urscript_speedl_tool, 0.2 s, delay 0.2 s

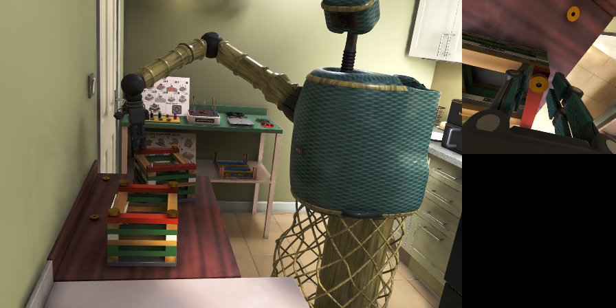R -328 455 1566, 11 99 4, -37 0 93, 38. Base. Camera 626, 2 29 96, 100 -9 0

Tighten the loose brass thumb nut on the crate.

speedl(in_tool([-0.006, -0.001, 0.002, -0.01, 0.16, 0.00]), a=5)
rq_move(168)
set_base([0.000, 0.000, 0.00])
